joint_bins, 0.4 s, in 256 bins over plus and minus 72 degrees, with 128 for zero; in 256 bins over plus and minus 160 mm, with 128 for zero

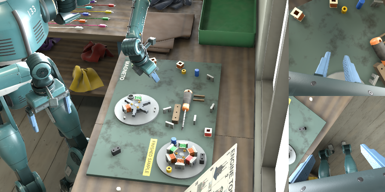R joints 101 31 -93 108 -80 90 -103, 408 -84 256, 0 0 -100, 0 -100 0, 110. L joints 85 78 -115 127 54 -87 143, 317 411 83, 3 43 -90, 100 -6 0, 31. Torso joints 392. Base. Camera 1441 -525 1301, -58 46 -67, 65 76 -5

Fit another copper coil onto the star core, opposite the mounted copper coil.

128 128 128 128 128 128 128 255 120 136 127 112 112 123 129 73 128 128 128 128
